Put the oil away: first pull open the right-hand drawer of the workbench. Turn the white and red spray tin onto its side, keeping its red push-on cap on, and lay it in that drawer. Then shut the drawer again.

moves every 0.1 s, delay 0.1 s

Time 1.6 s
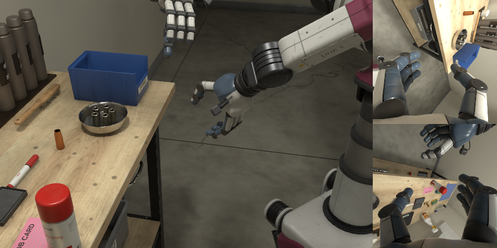C533 R491591475498573431527434430095t500443645i523556647m500556647r477556647e563514531 L510630461447573543442432544062t500542645i523463646m500463646r477463646e606543418

R476495457481509495500 L466512524513492513500t500490499i500505500m500505500r500505500
R477497458482509494500 L467511523514492513500t500498500i500500501m500500501r500500501
R478499460482509494500 L469511522513492512500i500499500m500499500r500499500
R479501463483509493500 L472510519511493511500
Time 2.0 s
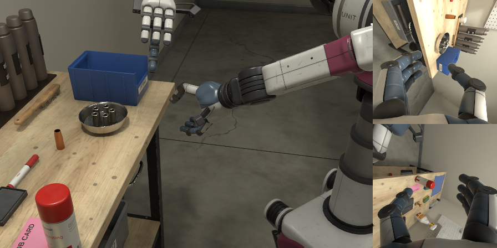C533 R481589457494554416513417446096t500443645i523556647m500556647r477556647e553522530 L495634471431554548451416523055t500537645i523465647m500465647r477465647e600562414

R481503467483510492500 L477508516509495509500
R482505470484510490500e478524500 L483506513507496507500
R483507472485509490500e479525500 L489504508505497505500
R484508474485509489500
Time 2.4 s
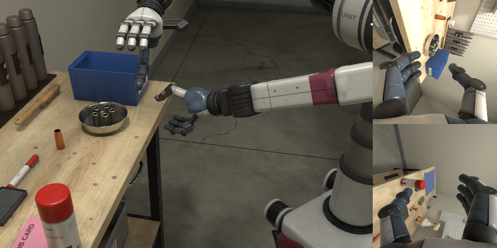C533 R473589443488534407496406466096t500443645i523556647m500556647r477556647e544531529 L487637477422540548459409510058t500539645i523463647m500463647r477463647e596581414

R485510475485509489500
R485510476486509488500
R485510478487509489500
R487509479488508490500
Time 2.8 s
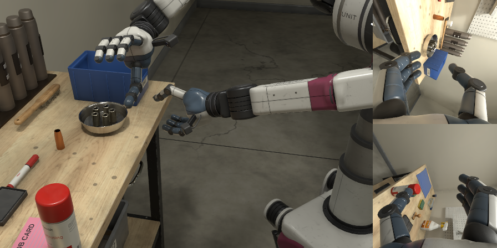C533 R466593432481518403477404487096t500443645i523556647m500556647r477556647e536543527 L486637478421539548460409508058t500539645i523463647m500463647r477463647e596584414

R490508483490507492500
R493506487492505494500
R496503492495503496500
R498501497
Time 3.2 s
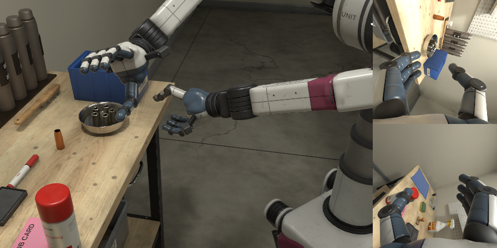C533 R462595426474507404466406502096t500443645i523556647m500556647r477556647e533552524 L486637478421539548460409508058t500539645i523463647m500463647r477463647e596585414

hold
hold
R500501500 L500501500
R500504500e500503499 L500504500e499503500
R500509500e501507498 L500508500e499508499
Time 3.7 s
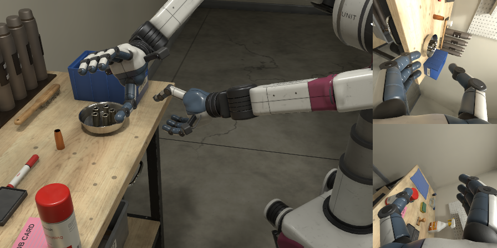C533 R462595425474507404465406503096t500443645i523556647m500556647r477556647e533553523 L486637478421539548460409508058t500539645i523463647m500463647r477463647e596585414

R500514499e500511497 L500514500e499513498
R499519499e499515496 L499519500e498518497
R499524500e498519496 L499523500e498524496
R499530500e497522496 L500528500500500499500e497528495
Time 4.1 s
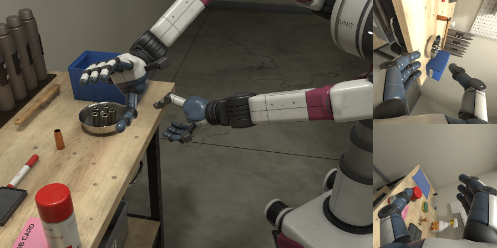C533 R462602425474507404465406503096t500443645i523556647m500556647r477556647e533558522 L486644478421539548460409508058t500539645i523463647m500463647r477463647e596590414

R499528499500500500500e496520497 L499527499e497527494
R499527499e496519497 L500526499e496526494
R499522500501500499500e496516498 L500522500501500500500e496522493
R499522499e495515498 L500522500e495522492
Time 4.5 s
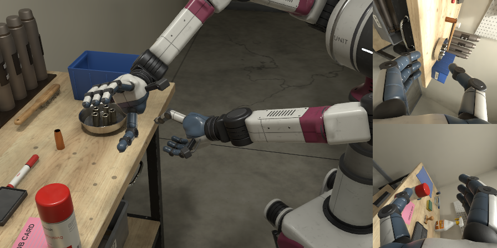C533 R461614425473507404465406503096t500443645i523556647m500556647r477556647e531567521 L486656478422539548459409508058t500539645i523463647m500463647r477463647e594601412

R499524499e494516498 L500523500e495524491
R499524499e494515498 L500522500e494524491
R499523500e493514498 L499522500500500499500e494524491
R500523500e493514498 L500523500e493525490
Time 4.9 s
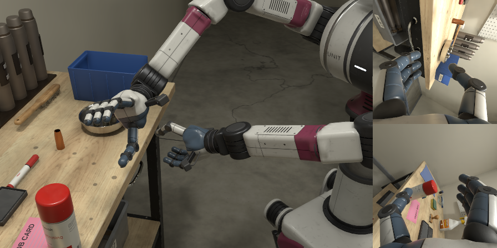C533 R461624425473508404464407502096t500443645i523556647m500556647r477556647e529573520 L486665478422539549459409508058t500539645i523463647m500463647r477463647e592611408

R499522500e492513498 L500522500e493524488
R499523499500500499500e492512498 L499522500e492525488
R500523500e491513498 L500522500e492527488
R500521500e491512499 L500521500e492526487
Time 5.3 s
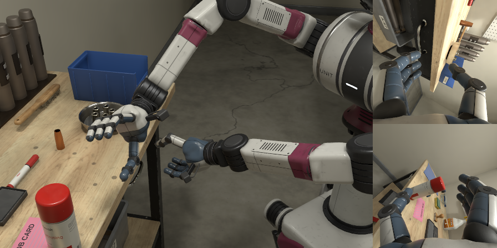C533 R461634425473508404464407502096t500443645i523556647m500556647r477556647e525579519 L486675478422540548458409508058t500539645i523463647m500463647r477463647e589621403

R500520500e491512499 L500520500e491526487
R500522499e490513499 L500523500501500500500e491528487
R500521500e490512499 L500522500e491528487
R500519500e491511500 L500518500e491527487
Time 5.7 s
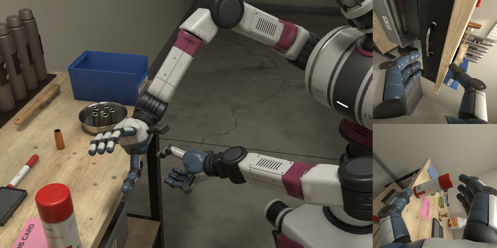C533 R461643425473508404464407502096t500443645i523556647m500556647r477556647e521584518 L486684478422540549458409507058t500539645i523463647m500463647r477463647e586633398

R500517500e491510500 L500517501e491526487
R501517500e491511501 L500517500e490527487
R501517500500500501500e491511502 L500518500e490530487
R501514501e492510503 L500515500499500501500e490529487
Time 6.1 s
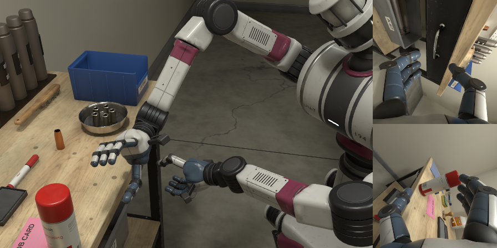C533 R461651425473508404464407502096t500443645i523556647m500556647r477556647e518588518 L486691478422540549458409507058t500539645i523463647m500463647r477463647e582644393

R501508501499499501500e494508504 L500510501e490525487
R502502501499499501500e496505505 L500505501499500501500e493518491
R502498500499500501500e498501505 L500500500e498510495
R502495501499500501500 L501497501500500501500e501503499
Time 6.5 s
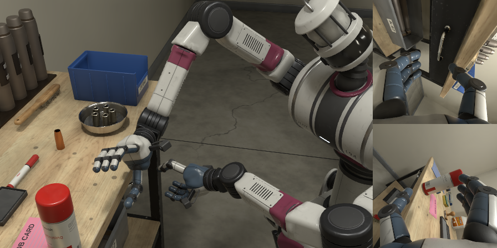C533 R461654425473507404465406503096t500443645i523556647m500556647r477556647e515591520 L485695478422539548459409508058t500539645i523463647m500463647r477463647e578654388

R501500501 L501500501
hold
hold
hold
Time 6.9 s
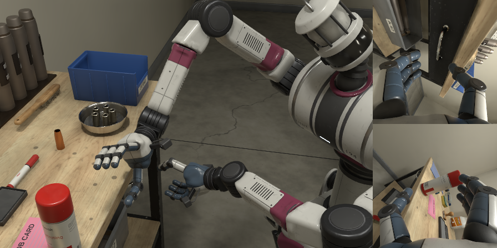C533 R461653425473507404466406503096t500443645i523556647m500556647r477556647e515591521 L486695478421539548460409508058t500539645i523463647m500463647r477463647e578654387

L494503504500500503500t500493500i500507500m500507500r500507500
L486508508501500505500t500494500i500504500m500504500r500504500
L477512513502500508500t500492499i500504500m500504500r500504500
L471512516502500511500t500497500i500503500m500503500r500503500
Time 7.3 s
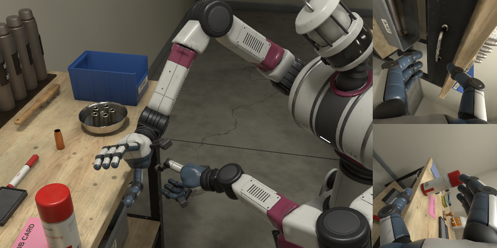C533 R462653425473507404466406503096t500443645i523556647m500556647r477556647e515591521 L482696480420535548464407508050t500534645i523467647m500467647r477467647e577659390

L467513518502500512500t500495500i500505500m500505500r500505500
L467513518503500511500t500496500i500505500m500505500r500505500
L471511516502500510500t500495500i500505500m500505500r500505500
L477507514502499508500t500494499i500503499m500503499r500503499
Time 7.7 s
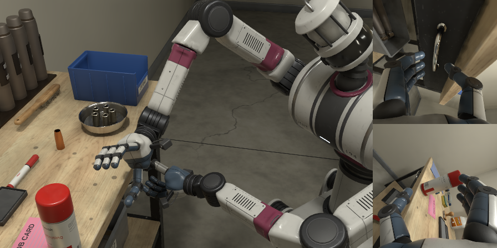C533 R462653425473507404466406503096t500443645i523556647m500556647r477556647e515591521 L468701488416520550479402504040t500529645i523472647m500472647r477472647e575676402

L482504510501499505500t500485496i500508498m500508498r500508498
L487504507501500503500t500496500i500505500m500505500r500505500
L493502504t500498501
Lt500501502i500503501m500503501r500503501
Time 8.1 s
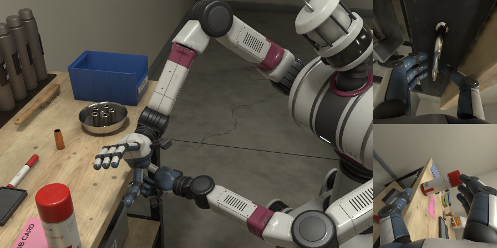C533 R462653425473507404466406503096t500443645i523556647m500556647r477556647e515591521 L461702492415514550486401503025t500521643i523478646m500478646r477478646e574684414

Lt500496500i500502500m500502500r500502500
Lt500486495i500507498m500507498r500507498
Lt500496500i500505500m500505500r500505500
Lt500498502
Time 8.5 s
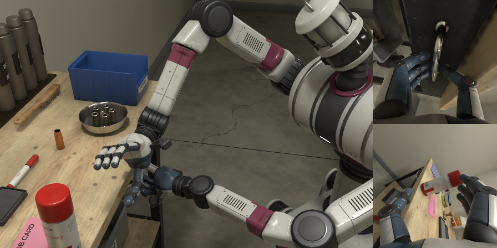C533 R462653425473507404466406503096t500443645i523556647m500556647r477556647e515591521 L461702492415514550486401503015t500515643i523482646m500482646r477482646e574685415

Lt500501502i500503501m500503501r500503501
Lt500498501i500504500m500504500r500504500
Lt500496500i500505500m500505500r500505500
Lt500496500i500505500m500505500r500505500
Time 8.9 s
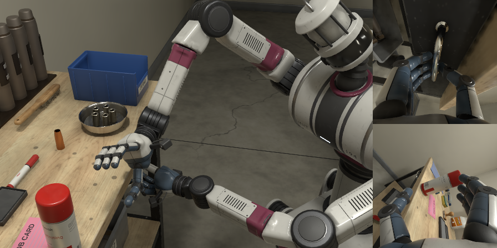C533 R462653425473507404466406503096t500443645i523556647m500556647r477556647e515591521 L461702492415513550486401503010t500514645i523486646m500486646r477486646e574685415

Lt500496500i500504500m500504500r500504500
Lt500496500i500505500m500505500r500505500
Lt500496500i500505500m500505500r500501500
Lt500496500i500505500m500505500r500499500
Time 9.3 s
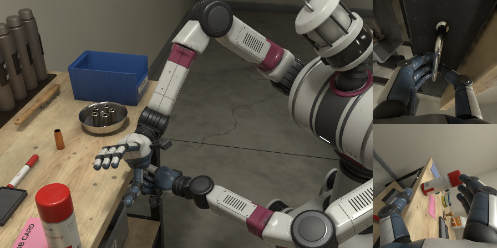C533 R462653425473507404466406503096t500443645i523556647m500556647r477556647e515591521 L461702492415514550486401503001t500510645i523492647m500492647r477490647e574685415

Lt500496498i500502499m500502499r500504498
Lt500488494i500505497m500506497r500510496
Lt500488493
Lt500488494m500506497
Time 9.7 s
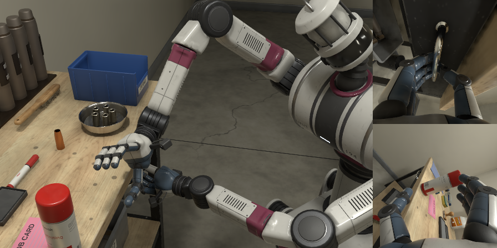C533 R462653425473507404466406503096t500443645i523556647m500556647r477556647e515591521 L461702492414514550486401503000t500508644i523497645m500494646r477491646e574685415

Lt500486492i500503498m500507496r500510496
R500500499500500499500 L504501499t500482490i500505498m500510495r500512495
R499499499499501496500 L510501498t500480488i500505497m500511494r500514494
R497499498498502492500 L518501496t500478486i500505497m500512494r500515493
R496498497497503489500 L527501495t500476485i500504498m500513494r500516493
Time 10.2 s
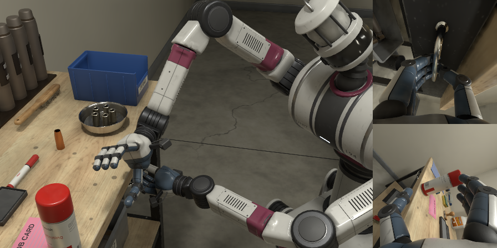C533 R461653425473507404463407504096t500443645i523556647m500556647r477556647e515591521 L462702492414514550486401503000t500507644i523502642m500494646r477491647e574685414

R495497495497504487500 L538501493i500504498
R495496495497505485500 L544501492t500476485
R493497495496506483500 L549501491i500503499
R493497495496506482500 L553501490r500516493
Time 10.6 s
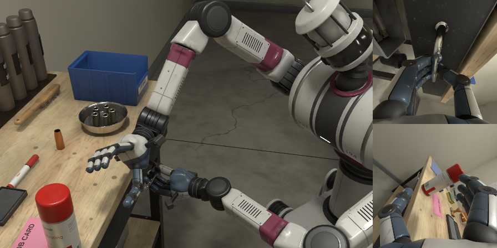C533 R459652424469508405447416510096t500443645i523556647m500556647r477556647e514592522 L475702489414514550486401503000t500506643i523504641m500494646r477492646e580688404

R493497495496505482500 L558502489
R493496495496505483500 L559501489m500514493
R492497495496506483500 L559501489
R493497495496506482500 L559501489e539511475
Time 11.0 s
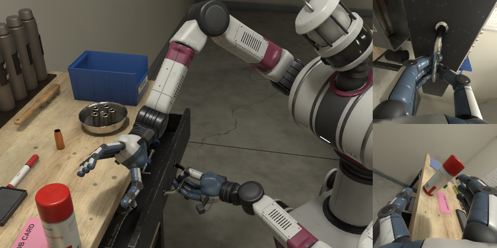C533 R456651422464511407429433520096t500443645i523556647m500556647r477556647e513593524 L497702485414514550486401504000t500506643i523505641m500494646r477493647e593693391

R493497495495506482500 L559501488e541510477
R493497495495505483500 L559501489e544510479
R493497495496505483500 L556501489e544509482
R492496495496505483500 L552501490i500501500e542507485
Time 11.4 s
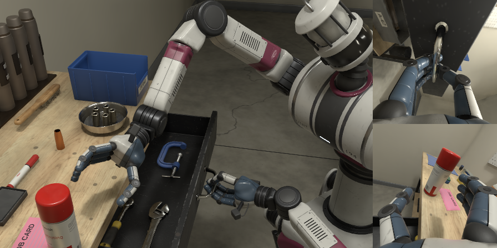C533 R452650419460514410416455530096t500443645i523556647m500556647r477556647e512594525 L520702480414514550486401504000t500505643i523505641m500493646r477493647e609696381

R492496495496506482500 L545501492i500502499m500515493e538505488
R492498495496506482500 L537501493t500478486e533504491
R493497496496505484500 L529500494e527503493
R494497496496504486500 L522500496e521501495
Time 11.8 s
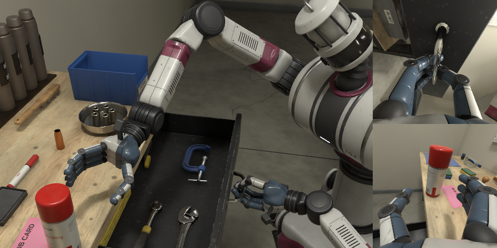C533 R449649417457520412410480539096t500443645i523556647m500556647r477556647e510596526 L539703476414514550486401503000t500502642i523507640m500491646r477499644e624698376

R495498496497504488500 L513500498
R496499497498503491500 L506500499m500518493r500508496
R498499498499502494500
hold
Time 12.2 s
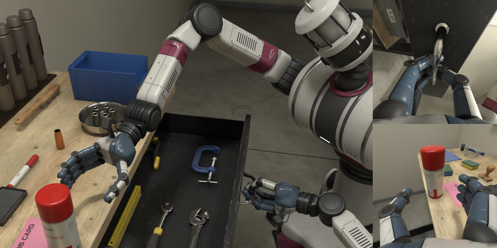C533 R447648416456523413411498545096t500443645i523556647m500556647r477556647e509598527 L545703475414514550486401503000t500502641i523507640m500490647r477499644e629698374

hold
Lm500519492
Lt500480487
R500501499t500503500i500497500m500497500r500497500
R498503494t500506501i500498500m500498500r500498500
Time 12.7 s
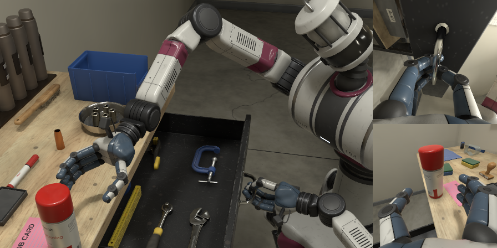C533 R446648416456524414411500545096t500443645i523556647m500556647r477556647e509598527 L545703475414514550486401503000t500501641i523507640m500490647r477499644e630698374

R495506488t500502500
R491509480t500506500i500498500m500498500r500498500 Li500501500
R488511475t500512500i500494500m500494500r500494500
R488512472t500501500i500499500m500499500r500499500
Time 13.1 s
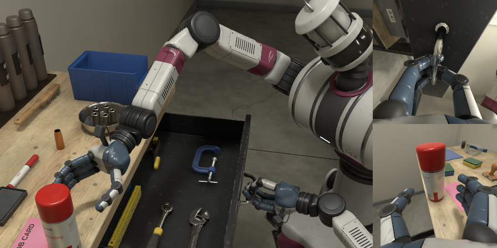C533 R443650410456524414411500545088t500448645i523553647m500553647r477553647e507602523 L545702475414514550486401503000t500501641i523507640m500490647r477499644e630698374

R488512472t500495500
R489510475 Lr500507497
R490509480t500500499i500496500m500496500r500496500 Lt500480486
R492507485t500503500i500498500m500498500r500499500
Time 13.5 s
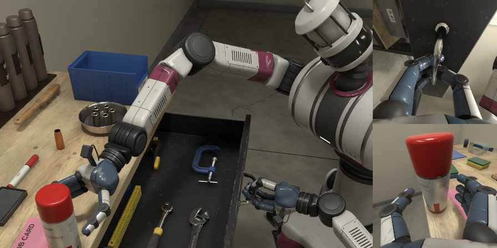C533 R438655399456524414411500545088t500447645i523552647m500552647r477552647e504614514 L545702475414514550486401503000t500501641i523508640m500490647r477499644e629698374

R495505489t500514500i500493500m500493500r500493500
R497503494t500502500i500499500m500499500r500499500
Rt500511500i500494500m500494500r500494500
Rt500496500i500501500m500501500r500500499
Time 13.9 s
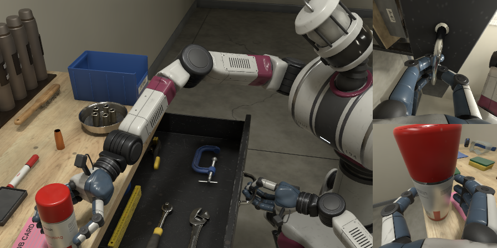C533 R436657395456524414411500545076t500454645i523548647m500548647r477548647e502621510 L545702475414514550486401503000t500501641i523508640m500490647r477499645e629698374

Rt500502500i500496500m500496500r500496500
Rt500497500
Rt500507500i500489500m500489500r500489500
Rt500509500i500489500m500489500r500488500 Lt500479486
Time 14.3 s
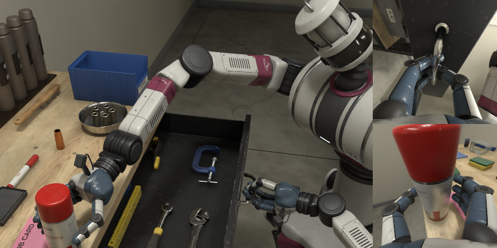C533 R436657395456524414411500546072t500454645i523544647m500544647r477544647e502622510 L545702475414514550486401503000t500501641i523508640m500490647r477499645e630698374

Rt500507500i500500499m500500499r500499500
Rt500510498i500496499m500496499r500496499
Rt500522495i500491498m500490498r500489498
Rt500529492i500485498m500484498r500483497
Rt500527493r500483497
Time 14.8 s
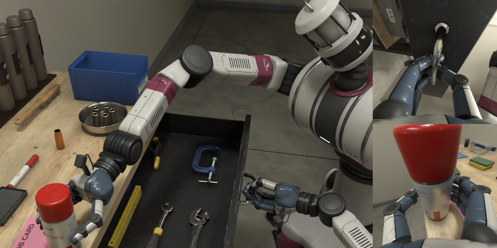C533 R436657395456524414411500545059t500461645i523537646m500538646r477539646e502622510 L545702475414514550486401503000t500501641i523508640m500490647r477499645e629698374

Rt500530491i500483497m500481497r500479496
Lr500507497
Rt500529492m500482497r500480497
Ri500485497m500483497r500481497
hold
R501495500501499500500 Lt500479485
R501486500502498501500t500530491i500484497m500482497r500480496
R502477504504496502500
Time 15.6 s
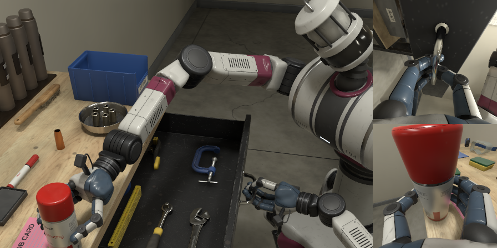C533 R436657395457525414411499545058t500462645i523536646m500537646r477538646e502622511 L545702475414514550486401503000t500501641i523508640m500490647r477499645e629698374

R506471509507493504500e491508522 Lr500506497
R510473519510491505500e490504529
R516479527512489506500
R521486531514487507500
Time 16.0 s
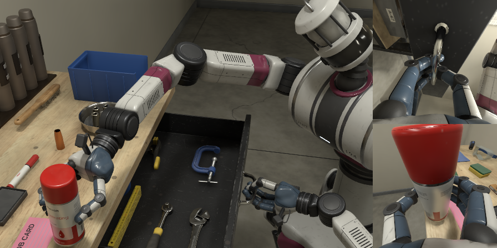C533 R439646400463533413407489535058t500462645i523536646m500537646r477538646e499623519 L545702475414514550486401503000t500501641i523508640m500490647r477499645e630698374

R523491533514487507500
R524493534514487507500
R524494535515487506500
R524495535515487506500e501493528
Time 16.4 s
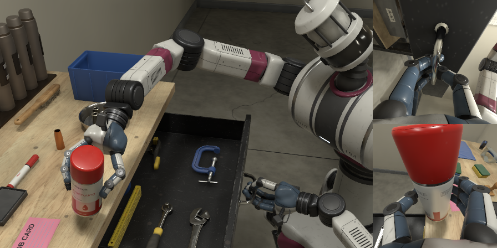C533 R449643414474547416404474515058t500462645i523536646m500537646r477538646e498619533 L545702475414514550486401503000t500501641i523508640m500490647r477499645e630698374

R523496534514487506500
R521497530513488506500
R517497523510491504500
R511498515507494502500
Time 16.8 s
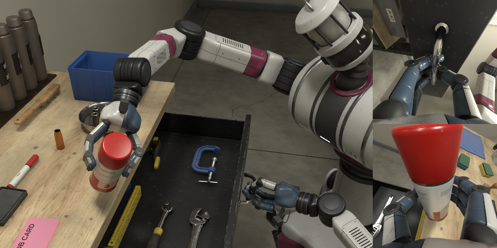C533 R458641427483561422407465493058t500462645i523536646m500537646r477538646e499615545 L545702475414514550486401503000t500500641i523508640m500490647r477499645e630698374

R505499507
hold
Lr500506498
R501499500
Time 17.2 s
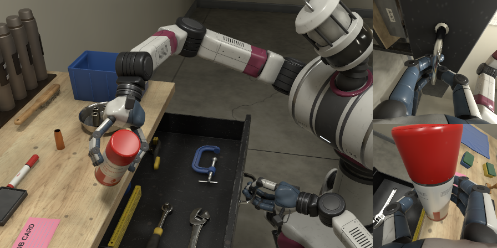C533 R460641430485564424407465488058t500462645i523536646m500537646r477538646e500614547 L545702475414514550486401503000t500500641i523508640m500490647r477499645e630698374

R502499501501499501500
R505500506503497502500 Lr500506497
R509502513506495503500 Lt500478485i500501500
R514503521509492504500 Lm500520491
R517504526512490506500
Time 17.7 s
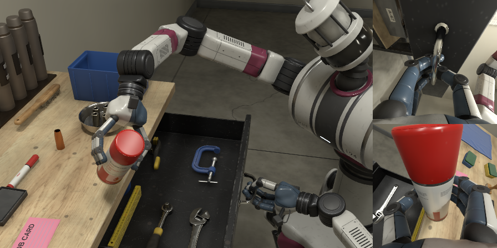C533 R462642433487567427409463483058t500462645i523536646m500537646r477538646e500613548 L545702475415514550486401503000t500500641i523508640m500490647r477499645e630698374

R520505529514488506500e503497514
R521505530514488506500
R521506530515488506500 Lm500521491
R521505531515487507500 Lt500478484
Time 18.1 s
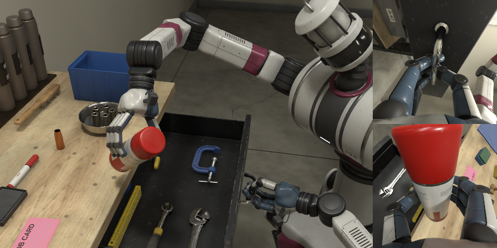C533 R470645444491578438416460462058t500461645i523536646m500537646r477538646e502612555 L545702475415514550486401503000t500500641i523509640m500490647r477499645e629698374

R522506531515487507500
R521507530515487507500
R521507529515487506500e503498510
R521507529515488506500e499504508
